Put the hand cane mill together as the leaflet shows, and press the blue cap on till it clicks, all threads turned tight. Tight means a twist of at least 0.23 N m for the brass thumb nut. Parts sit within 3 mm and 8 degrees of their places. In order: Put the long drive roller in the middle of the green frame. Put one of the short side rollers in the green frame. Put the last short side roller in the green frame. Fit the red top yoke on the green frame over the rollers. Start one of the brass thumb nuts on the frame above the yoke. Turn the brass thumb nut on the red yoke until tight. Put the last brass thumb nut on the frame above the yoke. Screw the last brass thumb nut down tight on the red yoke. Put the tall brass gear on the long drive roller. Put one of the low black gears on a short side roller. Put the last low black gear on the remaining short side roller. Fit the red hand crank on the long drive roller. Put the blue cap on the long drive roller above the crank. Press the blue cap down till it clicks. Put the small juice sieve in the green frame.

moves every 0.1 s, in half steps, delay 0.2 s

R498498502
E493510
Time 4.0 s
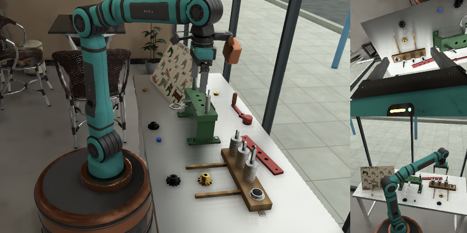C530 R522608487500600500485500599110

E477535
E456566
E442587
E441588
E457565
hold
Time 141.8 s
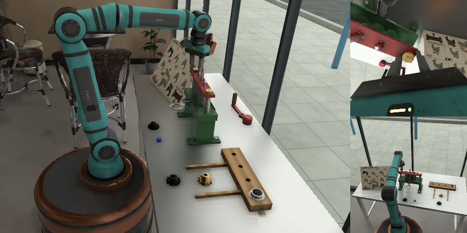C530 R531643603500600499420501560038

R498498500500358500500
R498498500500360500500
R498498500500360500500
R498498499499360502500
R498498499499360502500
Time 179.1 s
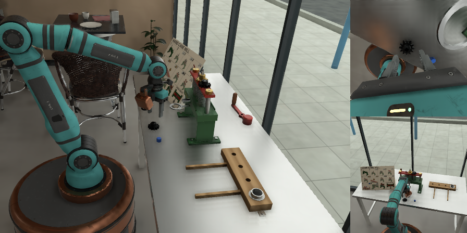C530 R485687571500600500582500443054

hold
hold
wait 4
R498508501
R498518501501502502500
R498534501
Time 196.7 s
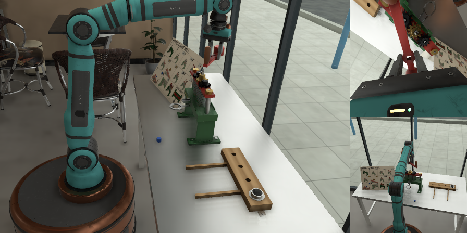C530 R547618580500600500408500538031

R467492484500454500500
R468496483500456500500
R470496483500458500500
R473500487500462500500
R480506492500470500500
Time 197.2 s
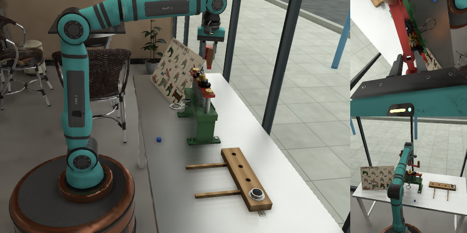C530 R540618576500600500400500504031

R487524493500482500500
R489538495500492500500
R492540497
R494530499
R498514500
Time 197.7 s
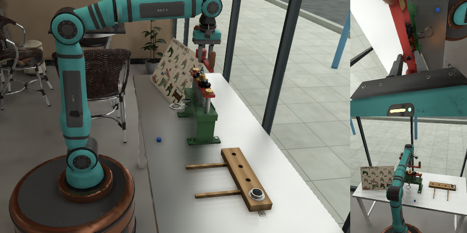C530 R536622574500600500401500484031

hold
hold
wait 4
R498496500500498500500
R498498500
R498500500
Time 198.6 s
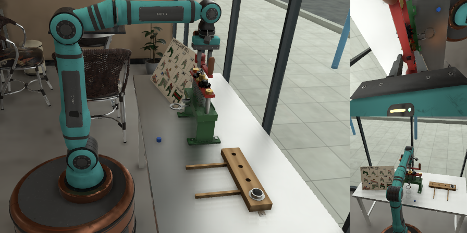C530 R536626574500600500401500484031

R498504500500498498500
R498508500
R498510500
R498510500500500500500
R498508500
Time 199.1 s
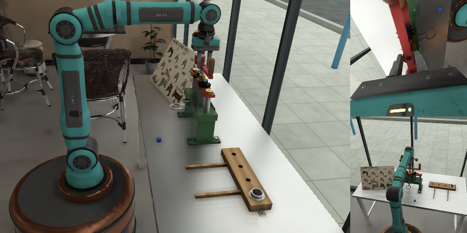C530 R536628574501600500402501482031

R498508500
R498508500
R498508500
R498508500
R498508500
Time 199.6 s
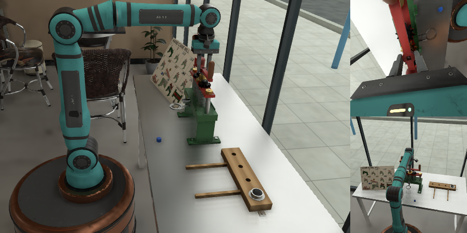C530 R536631574500600500402500483031

R498510500
R498510500
R498510500
R498506500
hold
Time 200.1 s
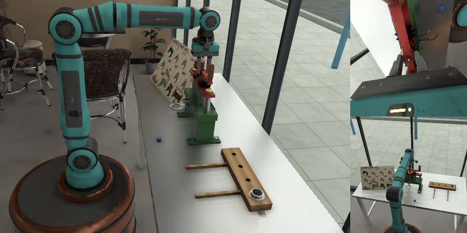C530 R536634574500600500402500483031

hold
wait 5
R498498500500500500515
hold
hold
hold
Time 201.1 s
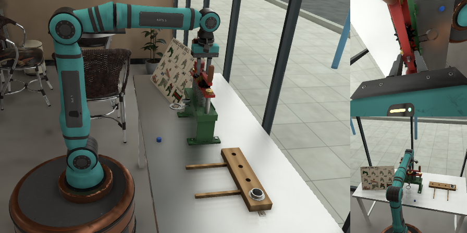C530 R536635574500600500402500483041

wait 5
R498500500
hold
hold
hold
R498486500
R498472500500500500503
R496450499
